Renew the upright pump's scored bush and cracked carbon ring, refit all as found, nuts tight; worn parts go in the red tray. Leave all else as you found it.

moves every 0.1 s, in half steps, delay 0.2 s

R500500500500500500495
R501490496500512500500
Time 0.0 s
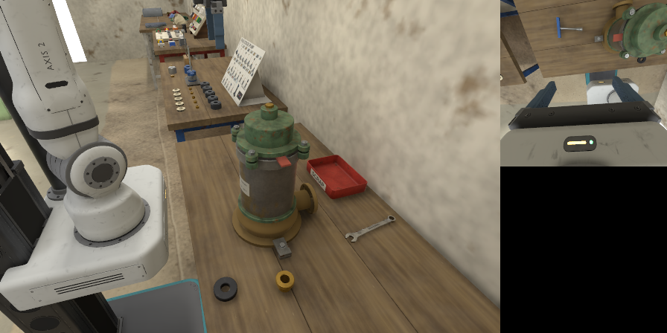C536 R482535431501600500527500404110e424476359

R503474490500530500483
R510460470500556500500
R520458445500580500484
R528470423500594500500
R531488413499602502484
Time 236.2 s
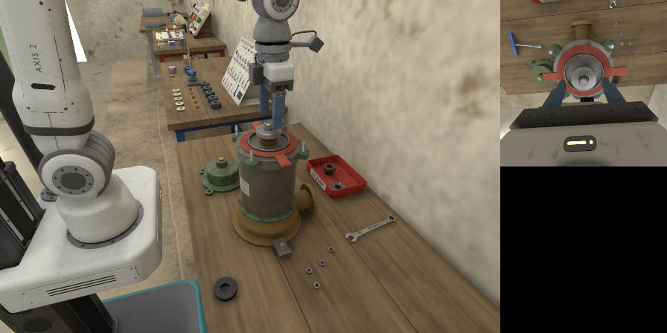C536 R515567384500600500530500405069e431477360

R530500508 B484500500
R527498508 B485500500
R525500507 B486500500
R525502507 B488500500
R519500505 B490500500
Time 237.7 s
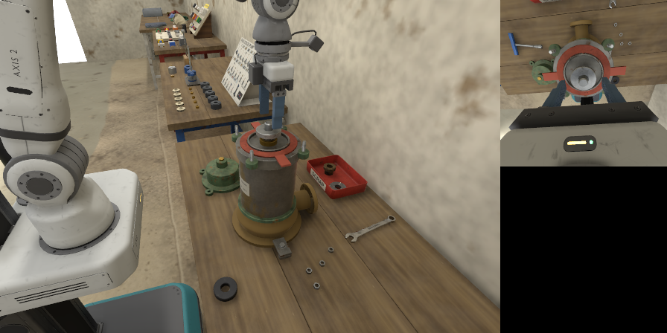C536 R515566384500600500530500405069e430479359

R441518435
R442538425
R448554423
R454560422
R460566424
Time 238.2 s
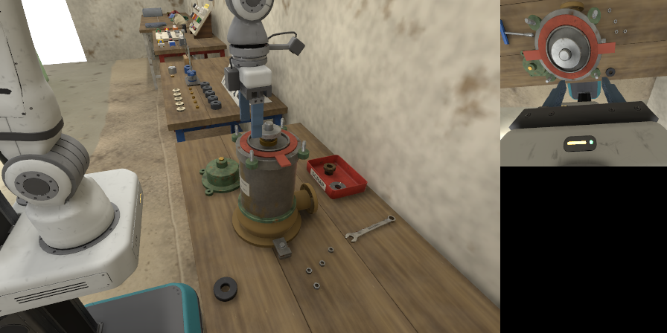C536 R503567371500600500530500405069e417477355

R466572426
R475576428
R480580431
R483584434
R485586438
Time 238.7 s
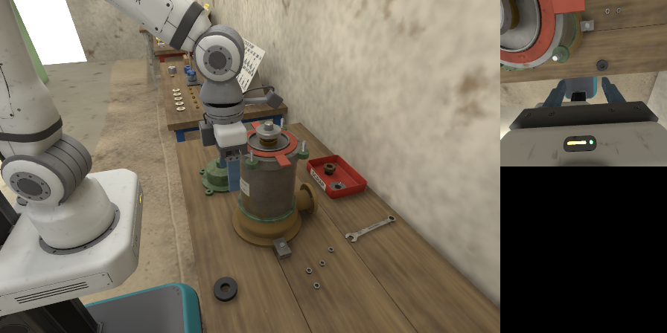C536 R493585351500600501531501405069e415476352

R491590443
R493594450
R494598458
R498598466
R499590479
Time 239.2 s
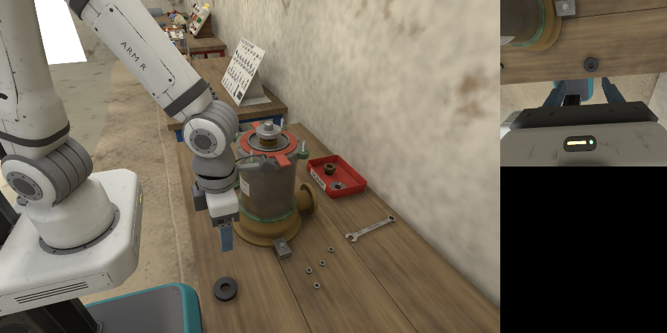C536 R490609335499600501531501405069e431479347

R500574487
R499554494
R500536497
R500518500
hold
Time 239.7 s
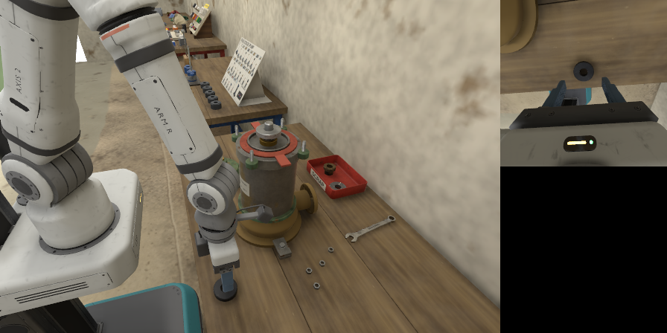C536 R490630330499600501531501405069e451488340

hold
hold
hold
R499520502
R499540502
R499552502
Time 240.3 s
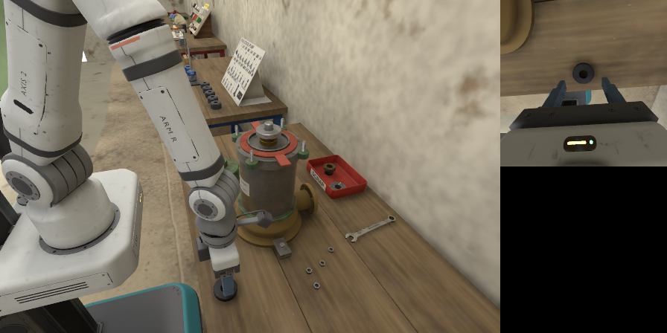C536 R490633330500600500531500405069e454489340

R500548500498500499500
R500540500
R500530500
R500516500
hold
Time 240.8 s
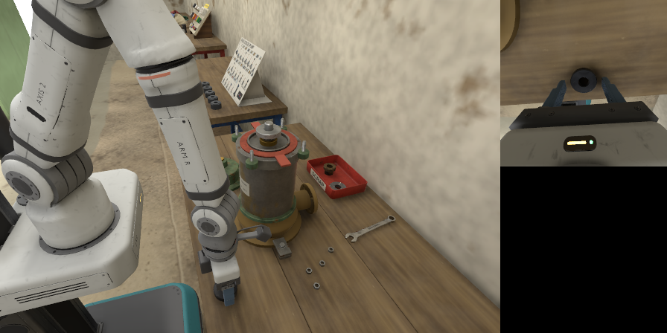C536 R490644330500600500531500405069e464496337

hold
R499500502500502500460
R497500500500502500460
R498500499500500500460
R500500500500500500460
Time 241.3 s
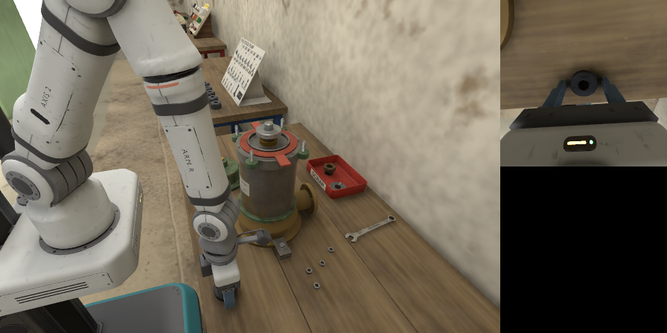C536 R490646330500600500530500405069e466498336

R500500500500500500460
R500500500500500500490
R500500500500500500490
R500500500500500500490
hold
hold
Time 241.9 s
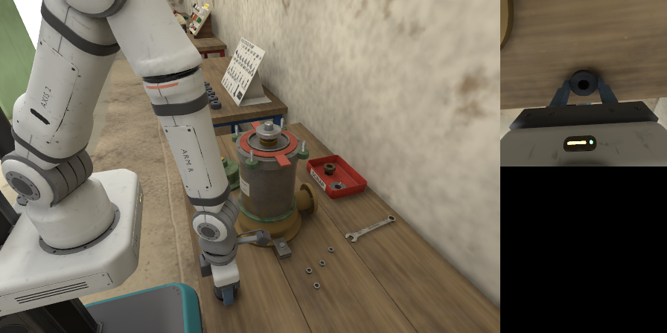C536 R490646330500600500530500405052e466498336

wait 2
R500480500
R502458501
R504432501
R508414503
R514402505
R521396509
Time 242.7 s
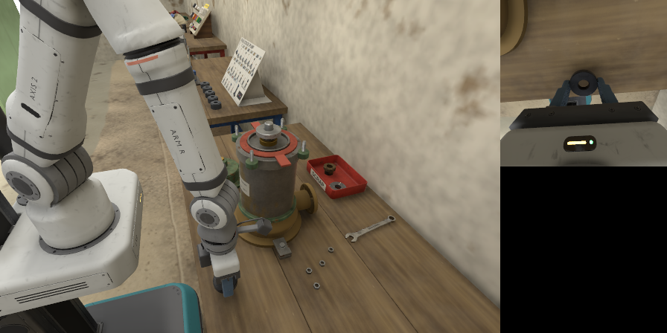C536 R490636330500600500530500405052e459492339

R530396513
R535400517
R540402520502498501500
R545404524
R548408532
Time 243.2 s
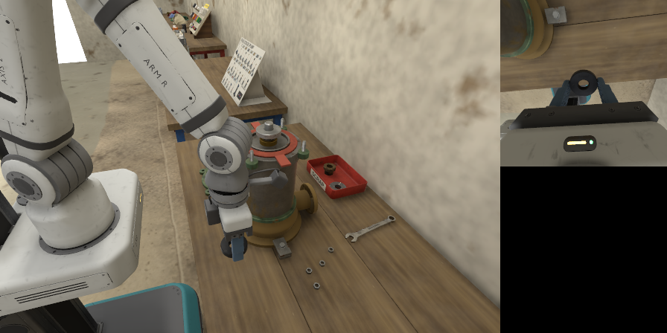C536 R497609334500600499530499405052e438481346

R549412538
R550414543
R551416549
R550422556
R548428562
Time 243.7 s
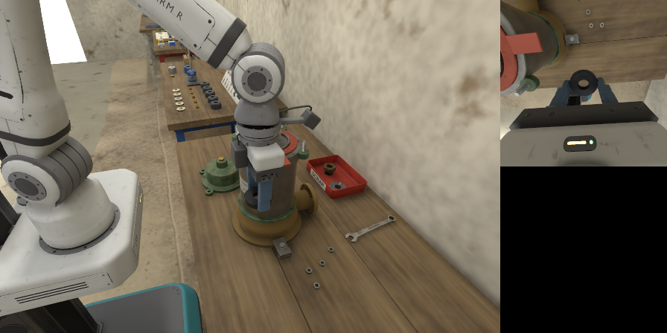C536 R509585343500600500531500405052e430479350

R545432570
R542436577
R535442585
R528450592
R521460597
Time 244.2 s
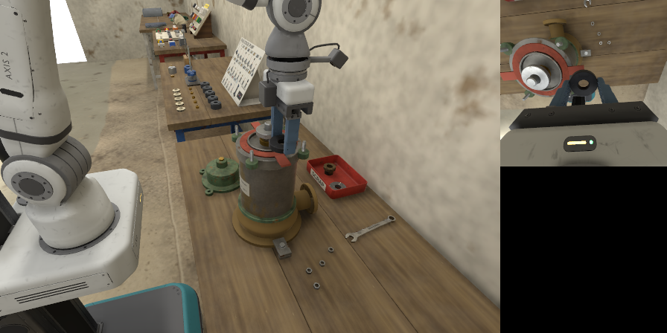C536 R521566361500600499530499405052e432479354

R513474598
R505494582
R498512562
R496524532
R499526512
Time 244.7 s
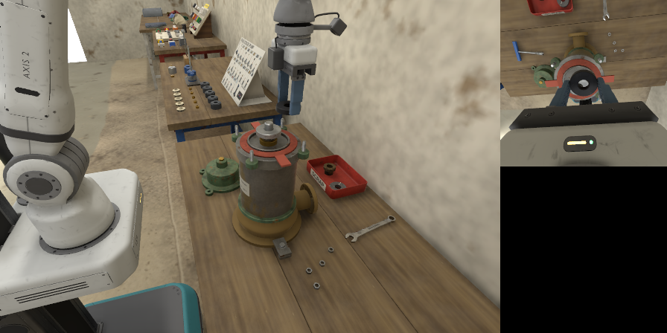C536 R524560385500600499530499405052e437481361

R500518500
hold
hold
hold
hold
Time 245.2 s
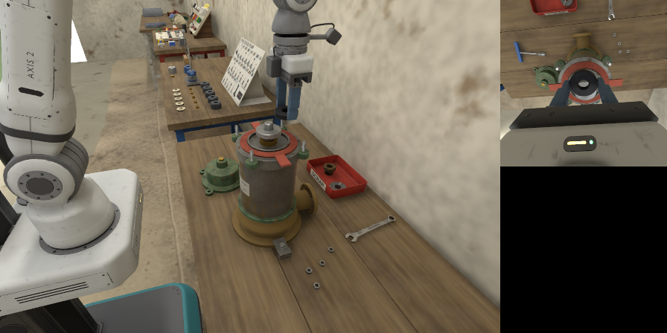C536 R524564388500600500530500405052e438482362

R490500497
R478500493
R472502491
R474502491
R474504491
R474504491
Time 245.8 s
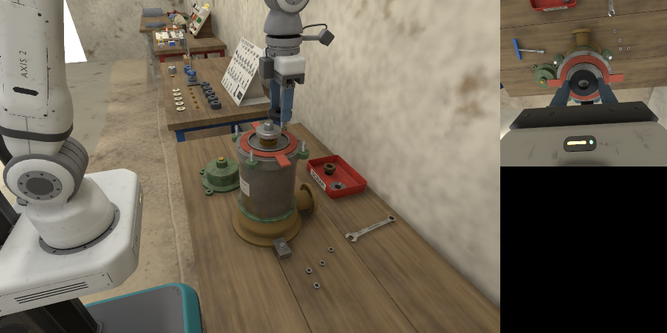C536 R520565386500600500530500405052e435481361

R478506493
R484512495
R490518497
R496520499
R500522500
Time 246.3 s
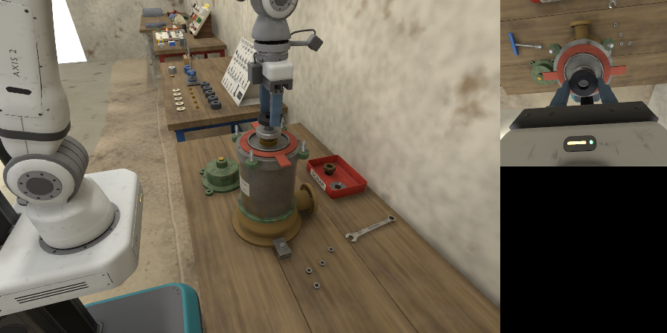C536 R514567384500600500530500405052e430479360

R498522499500500500513
R498514499
hold
hold
hold
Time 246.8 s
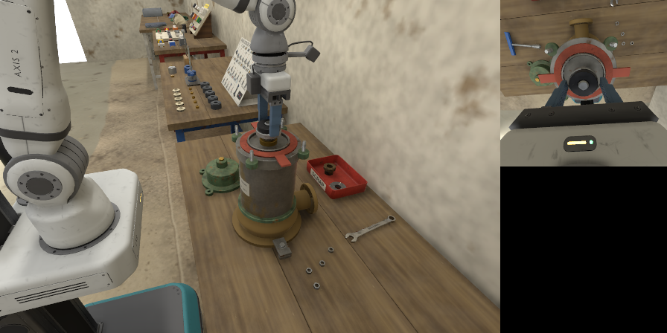C536 R514572384500600500530500405065e431479360

hold
R500482500
R500464503
R491456511
R479460527500500500497
R464476550
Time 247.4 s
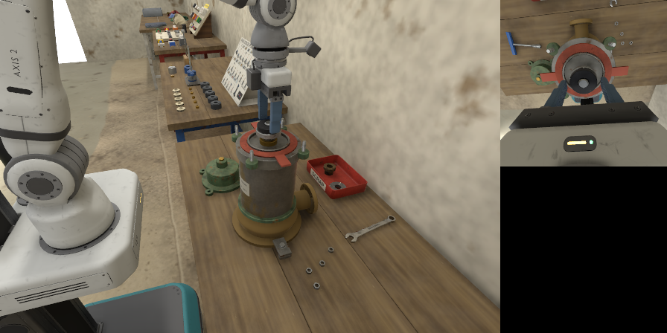C536 R514568384500600500530500405065e430479360

R448492571
R441512581
R440524582
R442536582
R443544577502500501497
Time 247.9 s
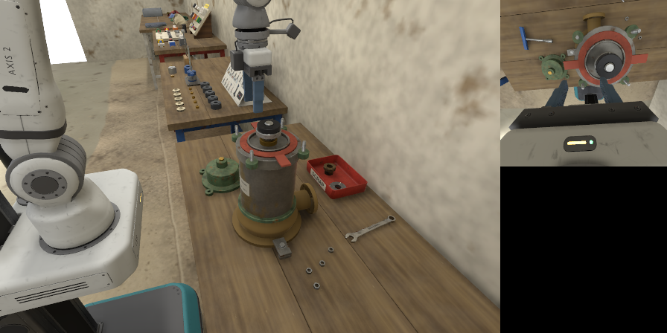C536 R504564398501600500530499405062e423478361

R446554574
R449560569
R453568565
R458574558
R464582550
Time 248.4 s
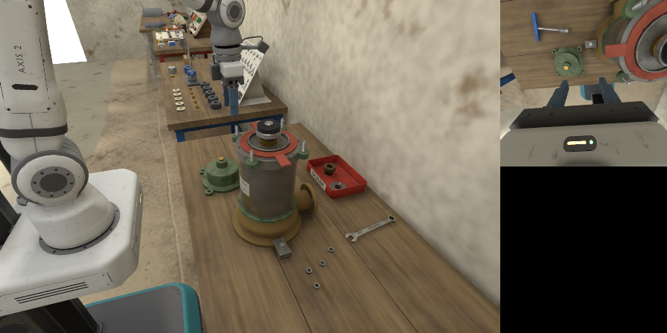C536 R490576418500600500530500405059e423478366

R469590544500500500496
R476594535
R482596527500500500495
R488586516
R494572508
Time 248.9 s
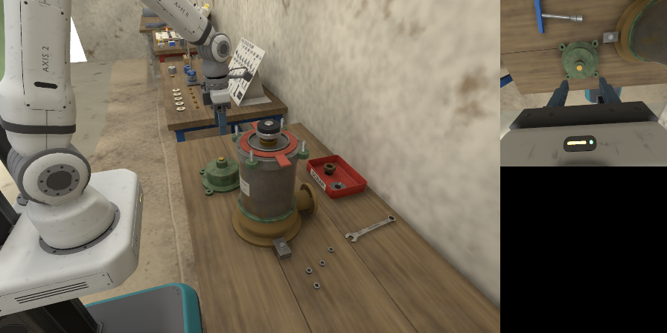C536 R481598431500600500531499405058e430482378

R496552502
R498534499
R500516500
hold
hold
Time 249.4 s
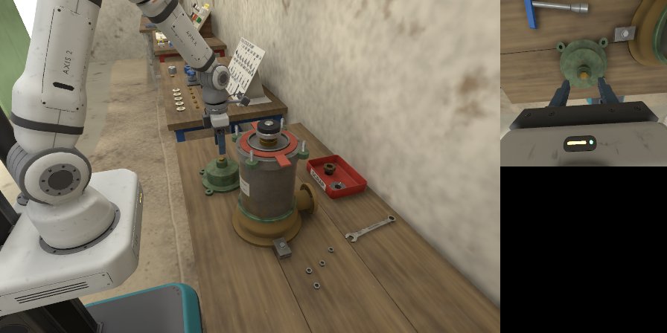C536 R479616434500600500531500405054e437488388

hold
hold
R503518500
R503536500500500500497
R503546500
R501542498
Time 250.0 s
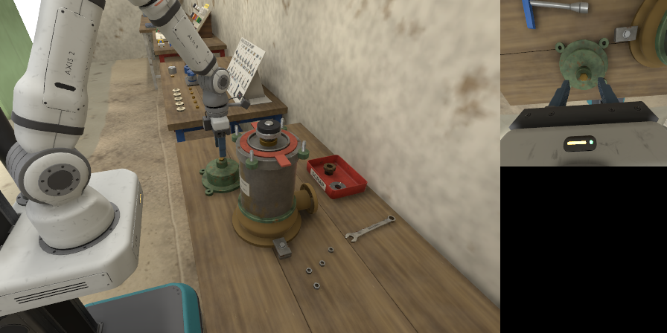C536 R479619434500600500531500405054e438488389

R498536499
R500532500
R500528500
R500524500
R498514499
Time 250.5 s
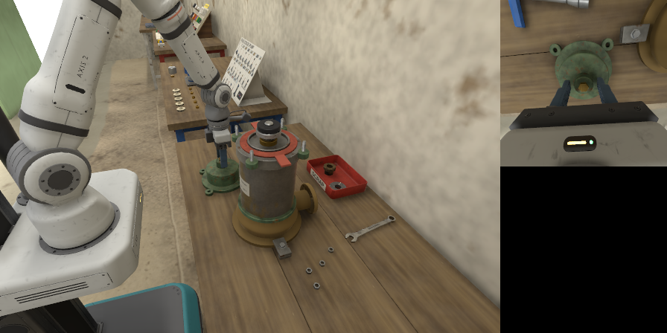C536 R479629434500600500531500405051e444493394

hold
hold
R500500500500500500460
R500500500500500500460
R500500500500500500460
R500498500500500500460
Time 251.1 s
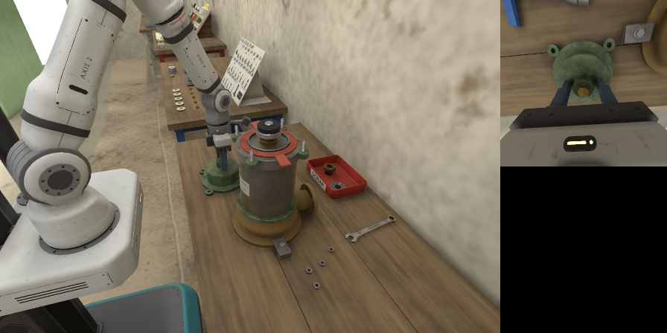C536 R479631434500600500531500405051e445495396

R500500500500500500460
hold
hold
hold
R500488500
R500476500
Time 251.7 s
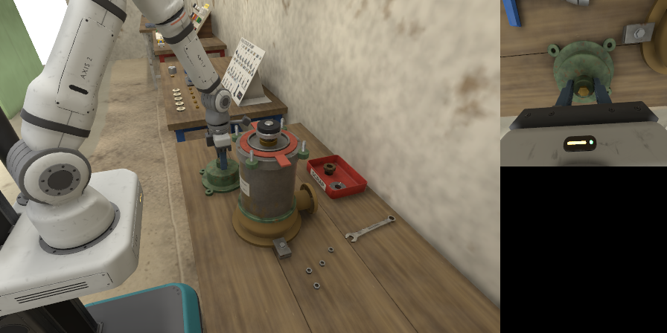C536 R479632434500600500531500405038e445495396

R499462502
R498450506
R492428514
R489414521
R486404525
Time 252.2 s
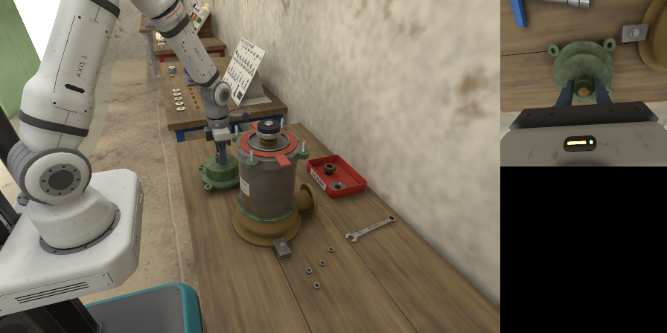C536 R479625434500600499531500405038e443493394

R487404523
R491402518
R493398512
R498398506
R504398498
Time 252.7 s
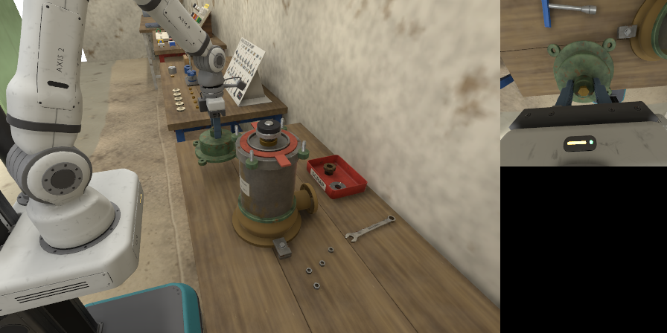C536 R476602440500600499531499405038e432485385

R510400490
R515402481
R519404475
R524408468503500500500
R529412462
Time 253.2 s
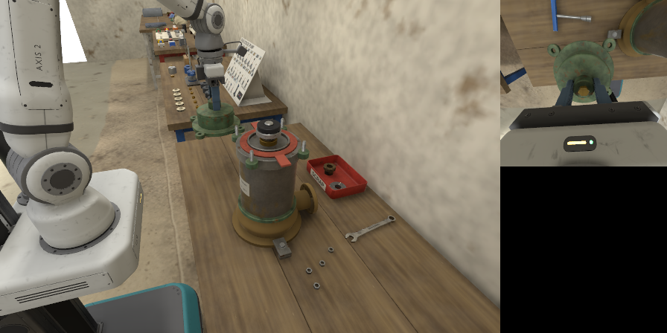C536 R478578437500600499530499405038e424480374

R532416454
R537420448
R540426445
R542432442
R545436438
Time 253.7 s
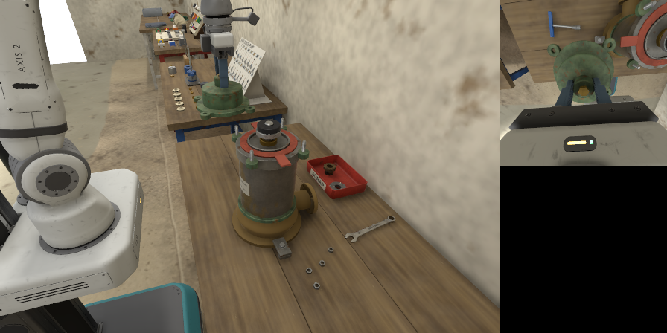C536 R486558426500600500530500405038e420478365

R546442434
R547448432
R549454429
R550458428
R550468425
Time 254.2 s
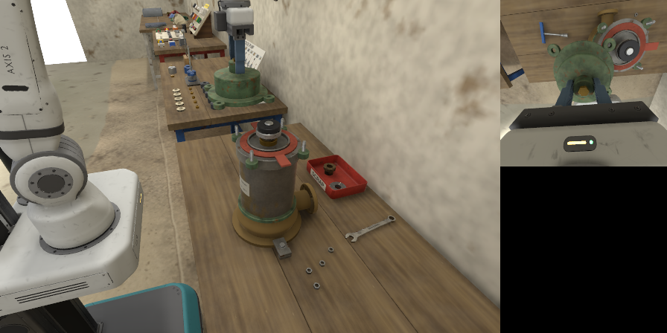C536 R498545409500600500530500405038e419477361

R550476425
R549492427
R546508434
R532524452
R516534472
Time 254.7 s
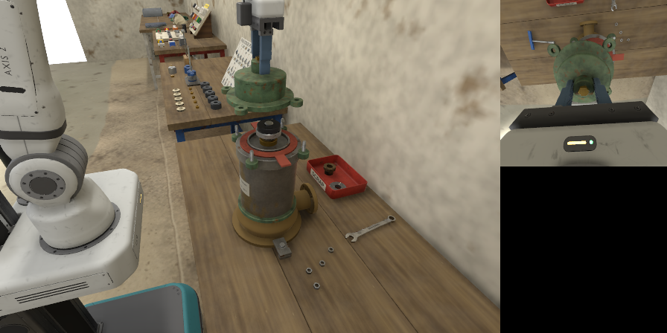C536 R511542390500600500530500405038e423478359

R504540488
R500538497
R500530500
R497520500
R496506499
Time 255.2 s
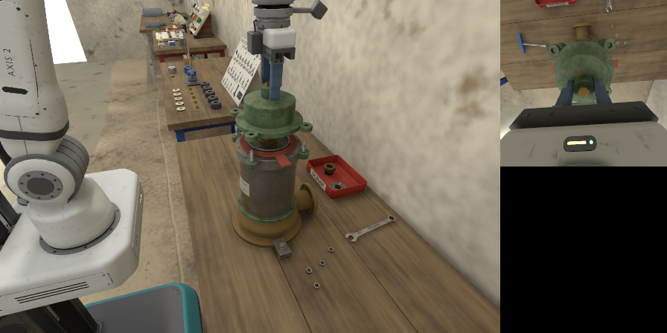C536 R515554384500600500530500405038e427478359

hold
R497490500
hold
hold
R498488499
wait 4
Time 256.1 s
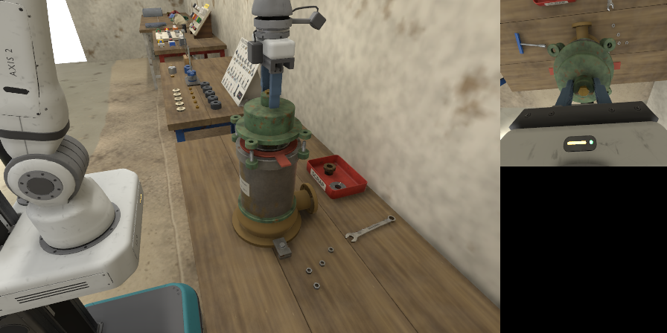C536 R515557385500600500530500405038e427478359

hold
R496488499
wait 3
R498494499
R498502499500498500500
R498506499
R500506500
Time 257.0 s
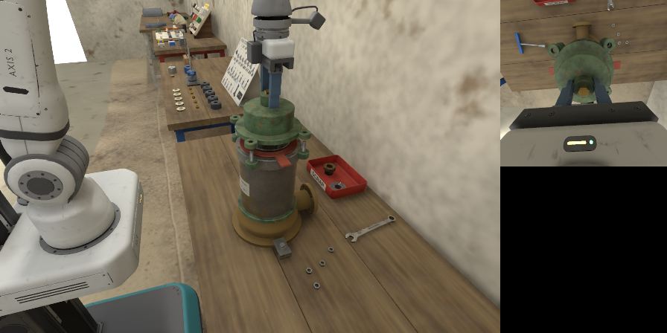C536 R514557385500600500530500405038e427478359

R498504499
R497506500
R497508500
R497508500
R497506500
